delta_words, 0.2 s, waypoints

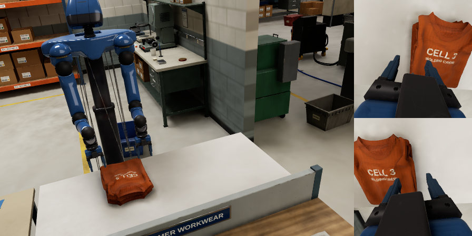R -559 1019 1454, 12 98 -17, -91 4 -40, 69. L -286 1021 1555, 2 98 -20, -96 -4 -28, 69. Base. Camera 2022, -4 45 89, 100 8 0

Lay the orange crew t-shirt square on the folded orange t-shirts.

R left 16 up 6 away 23 ccw 1 open 3 L left 4 up 6 away 28 cw 1 open 3 B500500500
